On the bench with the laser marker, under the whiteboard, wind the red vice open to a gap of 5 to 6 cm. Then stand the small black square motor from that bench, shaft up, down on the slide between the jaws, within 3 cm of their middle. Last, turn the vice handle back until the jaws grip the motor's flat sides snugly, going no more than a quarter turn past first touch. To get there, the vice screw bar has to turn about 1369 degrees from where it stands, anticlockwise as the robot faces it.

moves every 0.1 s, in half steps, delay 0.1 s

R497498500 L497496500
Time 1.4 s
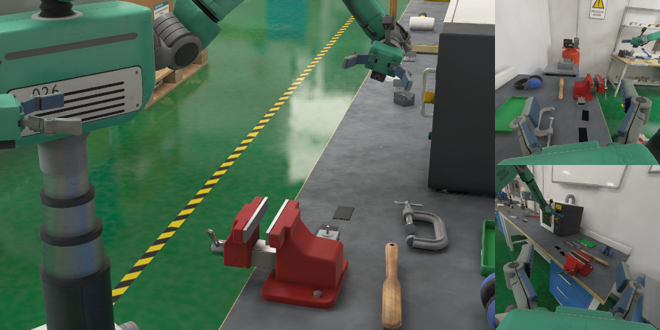C521 R430592547591507540540503408116e300564538 L565608653470507405408472527116e525541711

R502508503500502500500 L494500492502492506500
R509522508500506500500 L487508480506482515500
R513534510498510501500 L483512470511474522500
R513538510498510501500 L482512466512472523500
R516538511501510502500 L482512466512472523500e478472457
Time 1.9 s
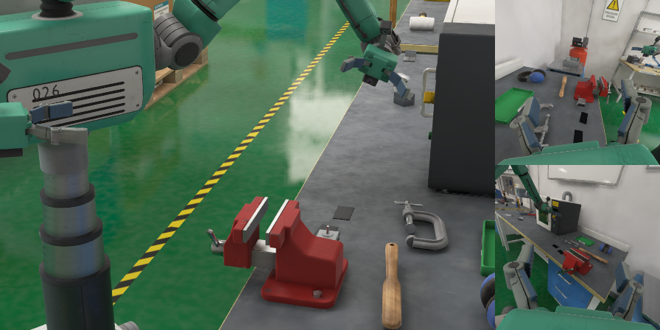C521 R433597548593508536536502407116e301568536 L563610648482509402409460513116e523538709

R517536512501510502500 L483512468514472525500e478474437
R516536511498512501500 L483514468514470525500e475474439
R514536512498512501491 L483514468511470524500e475478456
R511532512500510500500 L484510475510476520500
R507522510500506500500 L488506481508482514500
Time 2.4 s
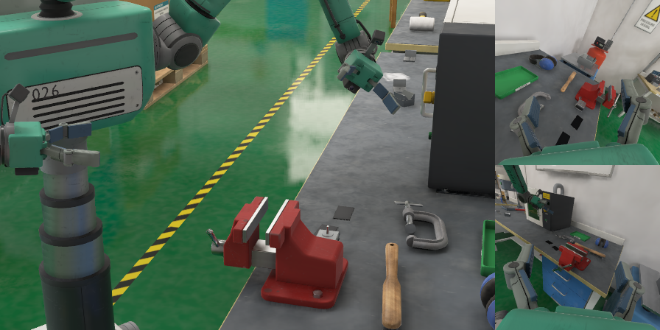C521 R438608551596510527527503404116e303581530 L560614640504518402420442486116e516531697

R506516508500504500500 L492504486506486511500
R508514511500504500500 L493504488504488509500
R507516510500504500489 L493504488506488511500
R506518508498504501500 L491504484504486512500
R506518508500506500500 L490506483505484514500
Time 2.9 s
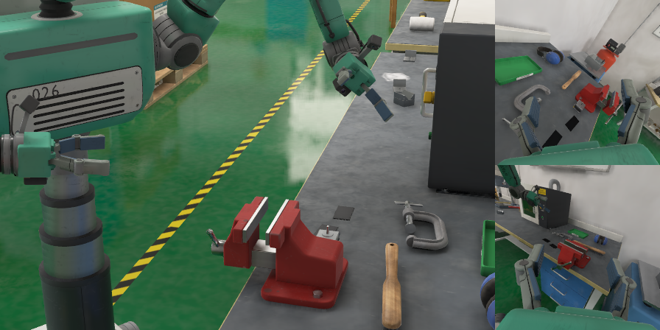C521 R440613553597510523523502403096e304600528 L558616635514524404429435473116e512528693

R507522510500508500489 L490508483508482514497
R509526508500508500500 L486508478509480516500
R513530510500510500488 L485510474510476520493
R517534512500510500500 L483514470511472524500
R518536514500510500489 L485516469511472524489
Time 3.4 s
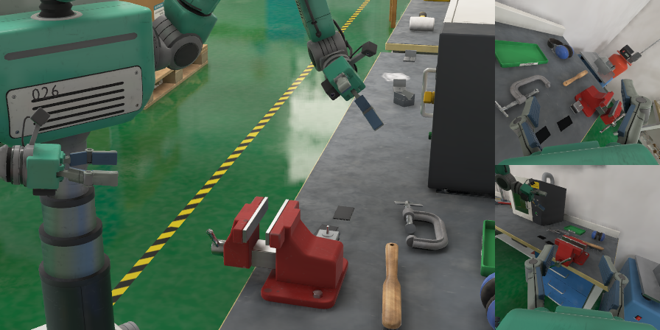C521 R443620555598511516516503401074e306619529 L555619629527534410446428457114e506524686

R516536515498510501500 L485514469512472523500
R516538515500512503488 L483514470512472523496
R515536514500512503500 L483514470512470523500
R515536514500510500488 L483516470511470524496
R516536515500510500500 L483516470512470526500
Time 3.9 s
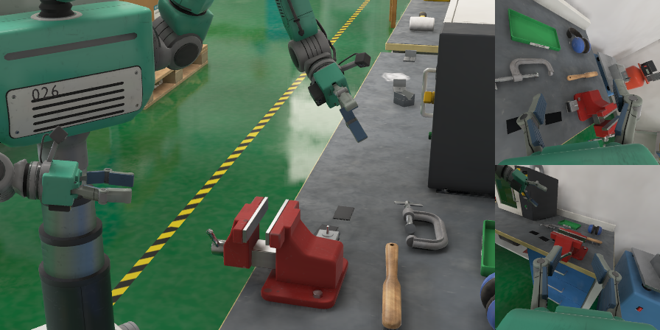C521 R447630558599513507507502400048e313636533 L551624621540550423476425439098e495521674

R516538515500510503489e527566530 L483514470512472526496
R516536515500512503500e525562531 L484514472512472523500
R518538514498512501488e525556531 L484516472512472523496
R518536514498510501500e525552531 L484518472512472523500
R518538514498510501489e522552533 L484518472511472524496
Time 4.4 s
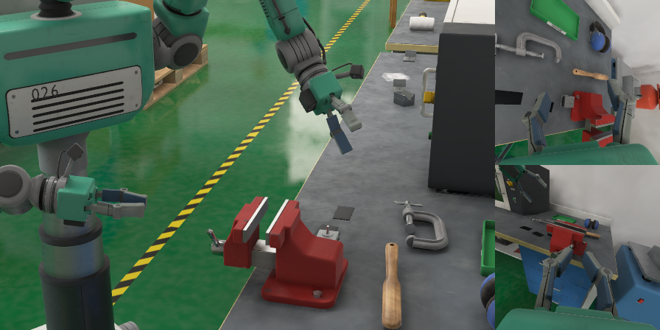C521 R452640561599514497497502400019e319652540 L547629613544567440510430429089e485520665

R516536515498510501500 L484518472511472524500
R518536514500510503492 L484516472511472524497
R518538514500512503500 L484518472512472523500
R518538514500512500500 L484520472514470525495
R518536514500510500500 L484520475512470526500
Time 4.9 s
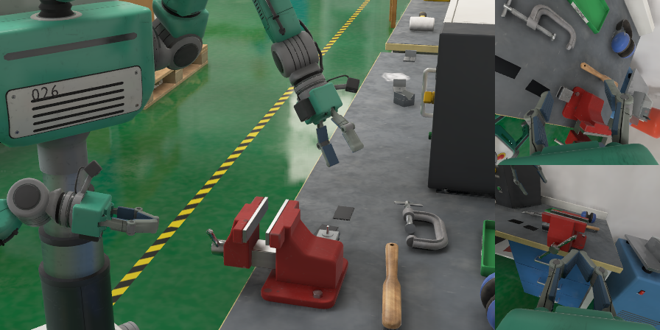C521 R457651564598515488488501401000e324664549 L543635605541581459541443429078e482521660

R520536513500510503500 L484520475511472524497
R520536513500510503500 L485522474511472524500
R520536510500510503500 L485522474511472524500
R519532508498510501500 L485522476511472524500
R519530508498510501500 L485524476511472524500
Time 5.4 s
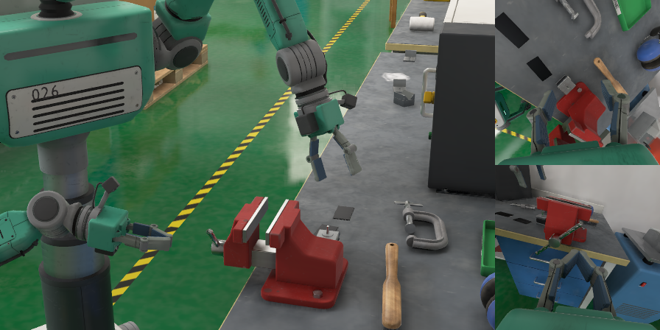C521 R462660567597517480480501402000e330673559 L540641598530593477570462439074e488526656

R516526508500508500500e517526540 L486528478511472524500
R514520505500506500500e515520534 L487528480511472524500
R510516503500506500500 L487530482511472524500
R508512501 L488532484511472524500
R508510501500504500500 L490534490512472523500
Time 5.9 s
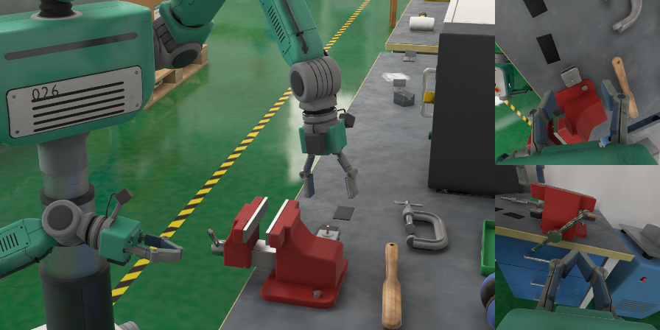C521 R466667568595517474473500404000e333679568 L536649592513599492589485457074e495534649

R507508500 L494532495511474522500
R506504501500502500500 L496522498508482517500
R501500502 L498508501
hold
L497496502
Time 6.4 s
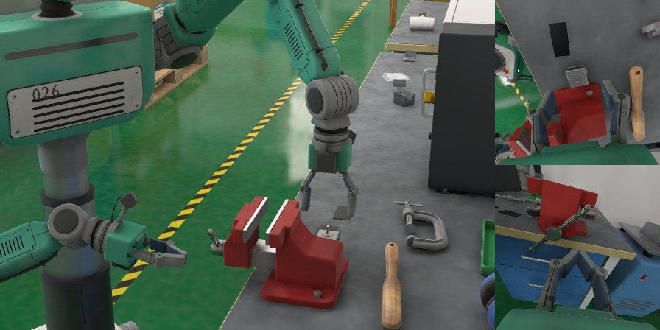C521 R467669568595517472472500404000e335681571 L536655591500600500596501471074e501543644

hold
hold
hold
R498494501 L497494502
hold
L498496501500498500500
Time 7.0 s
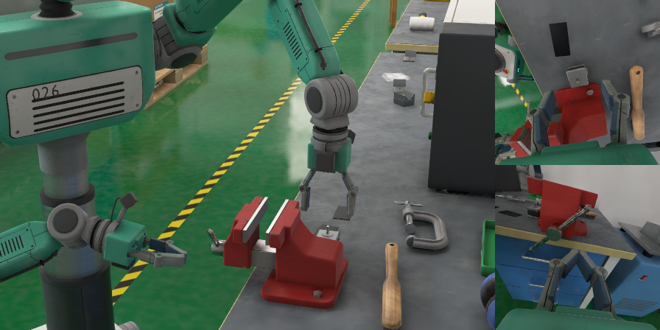C521 R467668568595517472472500404000e335681571 L535654591500600500596500471074e501543644

hold
hold
R525500494 L500524503e501518484
R551500485498502501500 L500552503499498498500
R566494478 L501566502
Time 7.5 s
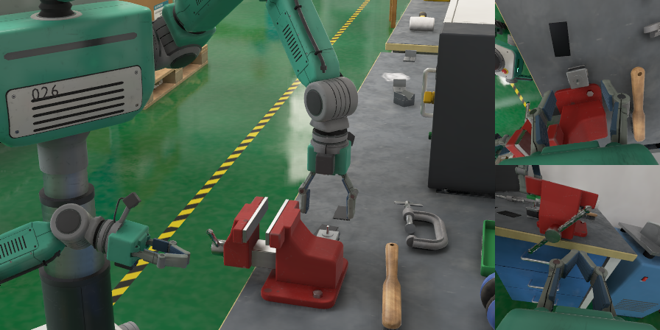C521 R470669567595517472472500404000e337681570 L535658591500600500596500471074e501544644

R562482479 L501558502
R538464491 L498544504
R515452506 L497530502
R506440528 L498514501
R510440550 L497502500500500500460
